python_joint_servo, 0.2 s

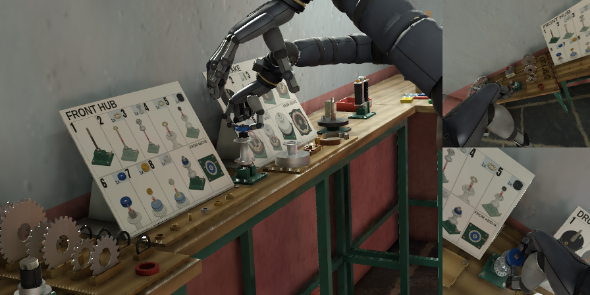R joints 82 70 -80 110 -124 72 -110, 563 -349 977, 5 11 -99, 92 -39 0, 20, tips 17 23 106, 17 70 108, 7 45 64, -10 41 58, -22 41 52. L joints 99 73 -57 113 85 -98 37, 464 353 1190, 0 0 -100, -100 0 0, 96, tips 15 12 123, 21 -106 124, 4 -106 125, -13 -107 122, -28 -104 102. Torso joints 669. Base. Camera 362 1483 1353, 14 -97 -22, -99 -13 -7
right.servo_j([1.427, 1.217, -1.401, 1.924, -2.158, 1.249, -1.916])
right.gripper.move(0.020)
right.move_thumb(0.017, 0.023, 0.106)
right.move_index(0.017, 0.070, 0.108)
right.move_middle(0.007, 0.045, 0.064)
right.move_ring(-0.010, 0.041, 0.058)
right.move_little(-0.022, 0.041, 0.052)
left.servo_j([1.723, 1.277, -1.001, 1.966, 1.479, -1.710, 0.643])
left.gripper.move(0.096)
left.move_thumb(0.015, 0.012, 0.123)
left.move_index(0.021, -0.106, 0.124)
left.move_middle(0.004, -0.106, 0.125)
left.move_ring(-0.013, -0.107, 0.122)
left.move_little(-0.028, -0.104, 0.102)
torso.move(0.669)
base.move(0.000, 0.000, 0.000)

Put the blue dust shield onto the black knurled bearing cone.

right.servo_j([1.404, 1.217, -1.410, 1.925, -2.183, 1.226, -1.901])
right.gripper.move(0.005)
right.move_thumb(0.017, 0.026, 0.105)
right.move_index(0.017, 0.065, 0.106)
right.move_ring(-0.011, 0.041, 0.058)
right.move_little(-0.021, 0.040, 0.053)
left.servo_j([1.723, 1.278, -1.000, 1.966, 1.479, -1.710, 0.642])
